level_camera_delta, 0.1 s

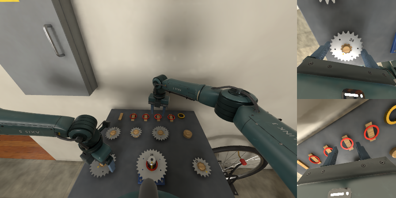R 58 436 468, 0 100 1, 96 0 -29, 57. L -187 453 195, 1 100 -1, 89 -1 -46, 97. Base. Head 0 35. Camera 481, 0 58 81, 100 0 0

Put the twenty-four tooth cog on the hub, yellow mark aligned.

R500500500 L500499500500500500485 B500500500 E500500
